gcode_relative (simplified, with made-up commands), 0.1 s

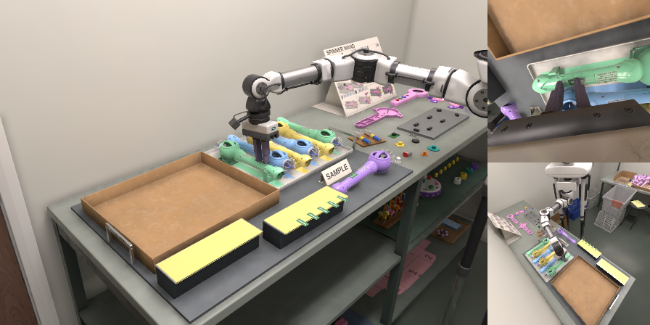R 845 107 78, -11 5 -99, 85 -51 -12, 21. Base. Camera 579 1234 663, 25 -85 -46, -96 -28 0

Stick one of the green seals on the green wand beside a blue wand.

G91 G1 X-0.7 Y0.4 Z2.3 A0.0 B0.0 C0.0 S20.3
